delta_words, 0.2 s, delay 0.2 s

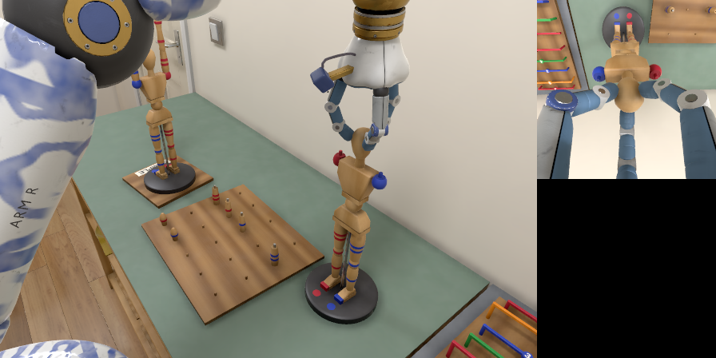R 140 265 503, 5 99 9, -10 -8 99, 26, tips 0 -18 145, 20 12 145, -18 11 145. Base. Camera 624, 0 56 83, 100 1 0

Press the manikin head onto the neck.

R down 5 away 1 tipaway 0 close 15t500520490i474484485m525485485 B500500500
